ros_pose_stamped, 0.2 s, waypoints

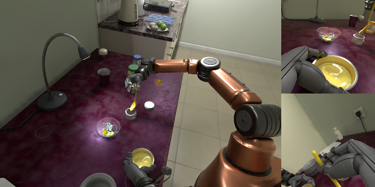R 428 -394 176, -15 98 -9, 98 16 8, 0, tips 13 32 105, 20 45 105, 3 44 105, -11 42 102. L 407 -147 34, -38 -72 -57, -88 47 0, 81, tips 14 10 103, 19 -91 104, 4 -85 106, -10 -81 102. Camera 480 164 634, -10 -76 -65, -99 7 8
right_pose: {position: {x: 0.4277, y: -0.3945, z: 0.1757}, orientation: {x: -0.457, y: -0.580, z: -0.460, w: 0.493}}
right_gripper: {position: 0.0002}
right_thumb: {thumb_x: 0.0130, thumb_y: 0.0319, thumb_z: 0.1046}
right_index: {index_x: 0.0196, index_y: 0.0450, index_z: 0.1052}
right_middle: {middle_x: 0.0029, middle_y: 0.0443, middle_z: 0.1053}
right_ring: {ring_x: -0.0111, ring_y: 0.0421, ring_z: 0.1025}
left_pose: {position: {x: 0.4068, y: -0.1473, z: 0.0336}, orientation: {x: 0.459, y: -0.760, z: 0.237, w: 0.396}}
left_gripper: {position: 0.0806}
left_thumb: {thumb_x: 0.0138, thumb_y: 0.0099, thumb_z: 0.1030}
left_index: {index_x: 0.0189, index_y: -0.0910, index_z: 0.1035}
left_middle: {middle_x: 0.0041, middle_y: -0.0846, middle_z: 0.1059}
left_ring: {ring_x: -0.0104, ring_y: -0.0815, ring_z: 0.1022}

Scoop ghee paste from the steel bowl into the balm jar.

right_pose: {position: {x: 0.4438, y: -0.3919, z: 0.1731}, orientation: {x: -0.498, y: -0.550, z: -0.425, w: 0.518}}
right_gripper: {position: 0.0000}
right_thumb: {thumb_x: 0.0133, thumb_y: 0.0600, thumb_z: 0.0905}
right_index: {index_x: 0.0158, index_y: 0.0282, index_z: 0.0964}
right_middle: {middle_x: 0.0034, middle_y: 0.0402, middle_z: 0.1033}
right_ring: {ring_x: -0.0093, ring_y: 0.0344, ring_z: 0.0986}
left_pose: {position: {x: 0.4067, y: -0.1470, z: 0.0315}, orientation: {x: 0.460, y: -0.759, z: 0.234, w: 0.396}}
left_gripper: {position: 0.0701}
left_thumb: {thumb_x: 0.0131, thumb_y: 0.0000, thumb_z: 0.1050}
left_index: {index_x: 0.0156, index_y: -0.0766, index_z: 0.1077}
left_middle: {middle_x: 0.0050, middle_y: -0.0800, middle_z: 0.1060}
left_ring: {ring_x: -0.0101, ring_y: -0.0818, ring_z: 0.1030}
